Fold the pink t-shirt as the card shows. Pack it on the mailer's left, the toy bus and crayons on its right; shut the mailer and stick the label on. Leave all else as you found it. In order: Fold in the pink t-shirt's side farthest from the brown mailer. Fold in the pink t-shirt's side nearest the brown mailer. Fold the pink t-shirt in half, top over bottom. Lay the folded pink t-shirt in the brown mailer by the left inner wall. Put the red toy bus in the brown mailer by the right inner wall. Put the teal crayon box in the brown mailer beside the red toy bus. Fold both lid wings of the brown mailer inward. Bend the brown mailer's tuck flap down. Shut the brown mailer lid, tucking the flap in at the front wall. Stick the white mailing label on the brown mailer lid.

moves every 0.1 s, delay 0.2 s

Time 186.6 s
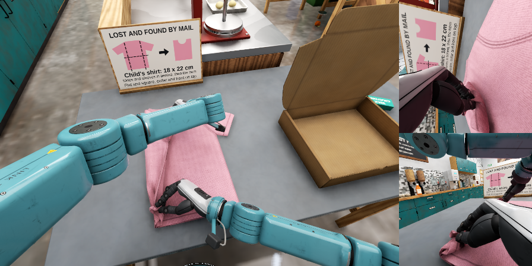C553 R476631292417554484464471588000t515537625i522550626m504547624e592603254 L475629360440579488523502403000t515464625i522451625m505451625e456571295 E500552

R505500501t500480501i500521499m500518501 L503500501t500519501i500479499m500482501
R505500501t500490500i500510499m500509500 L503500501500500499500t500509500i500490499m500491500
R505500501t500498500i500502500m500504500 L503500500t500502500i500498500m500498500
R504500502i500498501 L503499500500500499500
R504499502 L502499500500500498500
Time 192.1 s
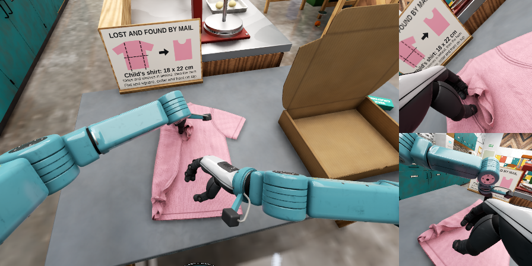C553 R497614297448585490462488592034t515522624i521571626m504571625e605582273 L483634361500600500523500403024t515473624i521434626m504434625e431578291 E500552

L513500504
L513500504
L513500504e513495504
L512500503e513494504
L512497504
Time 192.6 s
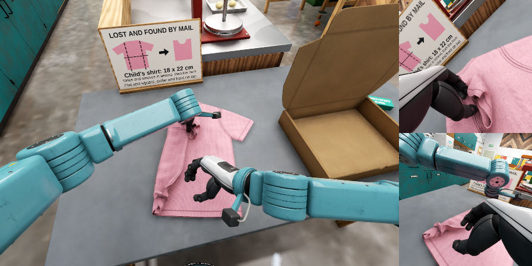C553 R497614297448585490462488592034t515522624i521571626m504571625e605582273 L489634363500600500523500403024t515473624i521434626m504434625e438577292 E500552

L513493504
L511487502
L508481500
L503475497
L498474496
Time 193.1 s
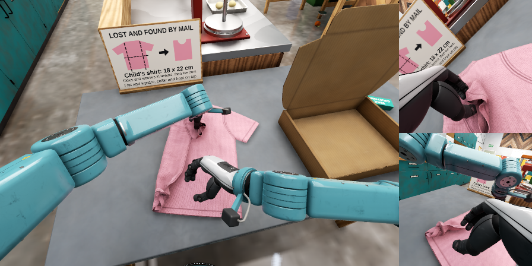C553 R497614297448585490462488592034t515522624i521571626m504571625e605582273 L496631365500600500523500403024t515473624i521434626m504434625e445574294 E500552

L497483497
hold
L500499500
hold
hold
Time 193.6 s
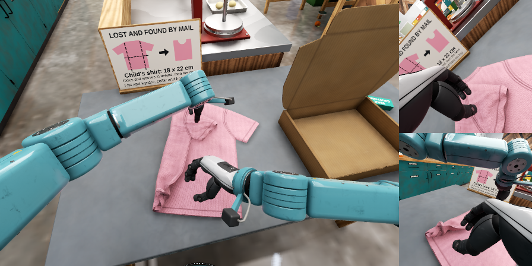C553 R497614297448585490462488592034t515522624i521571626m504571625e605582273 L496621364500600500523500403024t515473624i521434626m504434625e442572296 E500552

hold
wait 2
R493500503499500497500t500505500i500494500m500495500
R485500505499501495500t500511500m500490500e478502519
R476500507498502493500i500494500m500490500e467503525
R472501508498502491500t500505500i500493500m500495500
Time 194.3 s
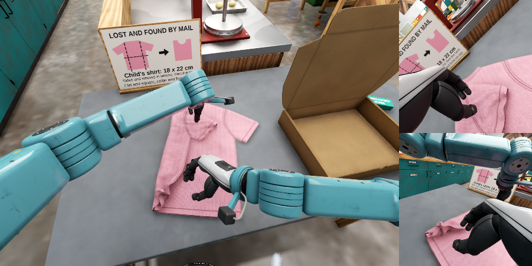C553 R496614298450586489462489592029t515525625i521568626m504569625e603582275 L496621364500600500523500403024t515473624i521434626m504434625e442572296 E500552

R471502508498502490500t500503499i500496499
R472503508498502490500t501513496i500489497m500496499
R473503508497502490500t500503499i500497499m500499500
R473504507497502489500t501509497i500493498m500496498
R474505506498502489500t499494502i500504502m500501501e457493514
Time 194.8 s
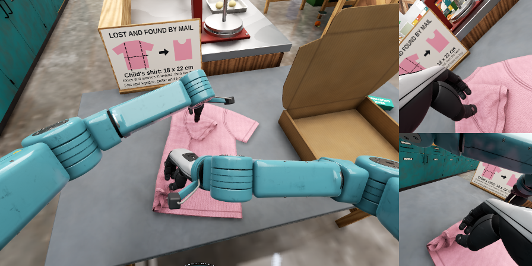C553 R482615302465593487464499593005t516538623i521557624m504560625e583584286 L496621364500600500523500403024t515473624i521434626m504434625e442572296 E500552

R476506506498503490500m500501501e459492511
R476506506497504490500
R475508506496504490500t500497501
R477510505495504491500e461488504
R481513504495504491500e467484505
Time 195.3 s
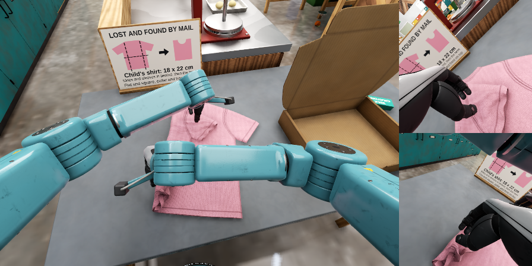C553 R469618305482597483470511595011t515534624i521560626m504560625e560580292 L496621364500600500523500403024t515473624i521434626m504434625e442572296 E500552

R489516503495504494500e478491501
R495518501496502497500
R500519499497501500500
R502516498497500501500
R506510497
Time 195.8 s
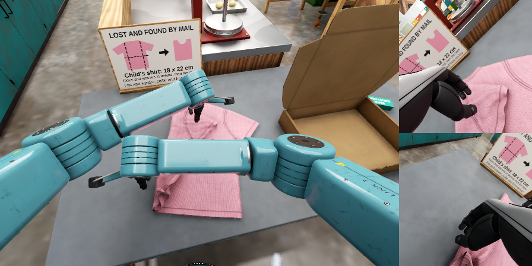C553 R462627306493597476478522595012t515533625i521560626m504560625e545577293 L496621364500600500523500403024t515473624i521434626m504434625e442572296 E500552

R509504495
R511501494
R511501494
R511501493
R511501493
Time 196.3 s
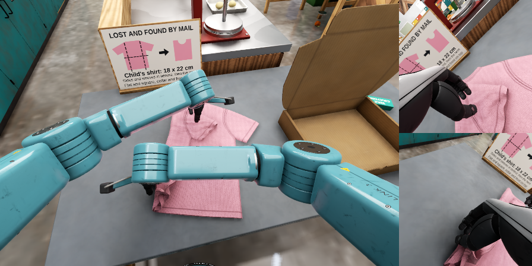C553 R466631303492596474477524594012t515533625i521560626m504560625e549580292 L496621364500600500523500403024t515473624i521434626m504434625e442572296 E500552

R511501493e511507497
R511501494
R511501494
R511501494
R511501493
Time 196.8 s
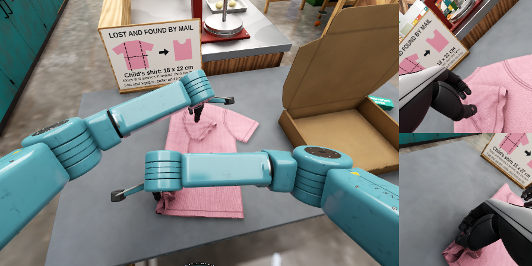C553 R472631300492596474477524594012t515533625i521560626m504560625e555582291 L496621364500600500523500403024t515473624i521434626m504434625e442572296 E500552

R511501493
R511502493
R511502494
R511501494
R511501493
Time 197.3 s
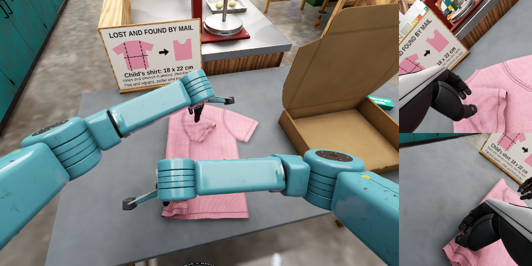C553 R478631297492596474477524594012t515533625i521560626m504560625e561584290 L496621364500600500523500403024t515473624i521434626m504434625e442572296 E500552

R511501493
R511501493
R511501494
R510501494m500500499
R511501494
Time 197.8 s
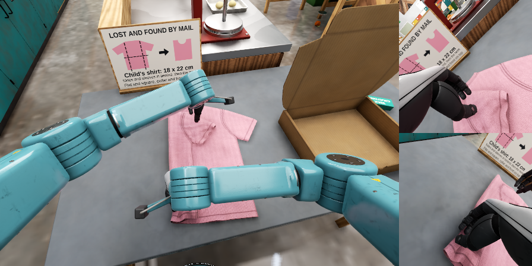C553 R484632293492596474477524594012t515533625i521560626m504560625e567585289 L496621364500600500523500403024t515473624i521434626m504434625e442572296 E500552

R511501493m500501500
R511501493e511499499
R511500493e511498499
R511497495e511498499
R512493496500500501500e512497500
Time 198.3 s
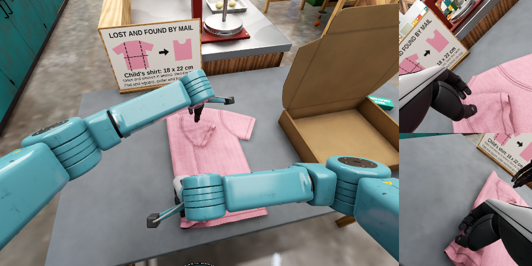C553 R490632290492596474477524594012t515533625i521560626m504560625e572586288 L496621364500600500523500403024t515473624i521434626m504434625e442572296 E500552

R514487499502498503500
R518482503503495506500
R524477509504492507500
R527475512505491507500
R518482509503494505500
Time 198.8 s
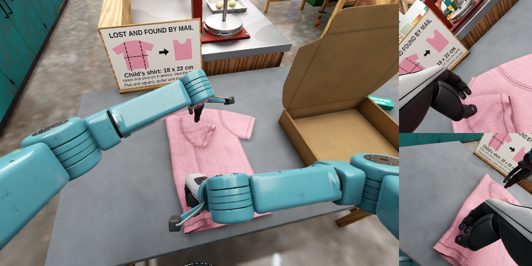C553 R498626290487596476472519594012t515533625i521560626m504561625e582583287 L496621364500600500523500403024t515473624i521434626m504434625e442572296 E500552

hold
hold
hold
B500499500
B502491497
